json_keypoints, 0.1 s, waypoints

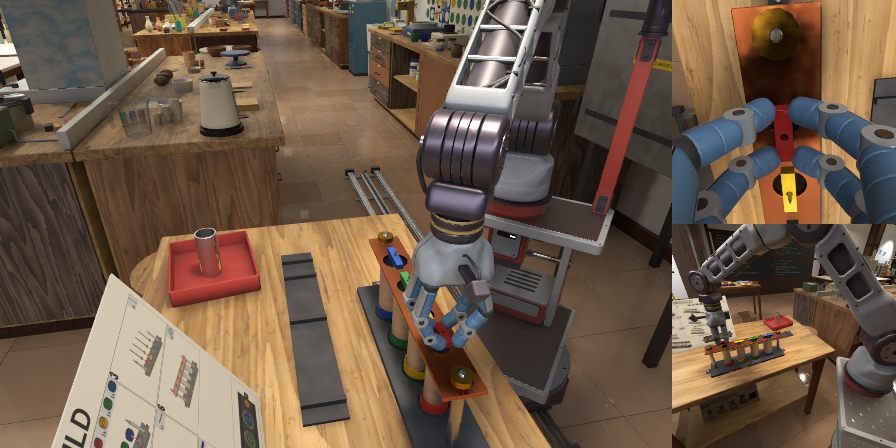R 897 74 161, 0 0 -100, 67 -74 -1, 7, tips 18 -12 146, 18 11 146, -18 13 146, -18 -10 146. Base. Camera 1343 219 572, -71 -51 -48, -57 82 -2
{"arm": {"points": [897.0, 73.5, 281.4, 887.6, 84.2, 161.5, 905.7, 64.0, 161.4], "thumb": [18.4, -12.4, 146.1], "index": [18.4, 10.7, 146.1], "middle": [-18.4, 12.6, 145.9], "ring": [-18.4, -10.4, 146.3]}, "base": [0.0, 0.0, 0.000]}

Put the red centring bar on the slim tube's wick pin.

{"arm": {"points": [896.9, 73.4, 274.4, 889.9, 81.4, 154.4, 903.4, 66.7, 154.3], "thumb": [18.3, -3.4, 142.6], "index": [18.4, -3.4, 140.6], "middle": [-18.4, -1.0, 140.5], "ring": [-18.4, 4.0, 139.9]}, "base": [-0.3, -0.2, -0.001]}
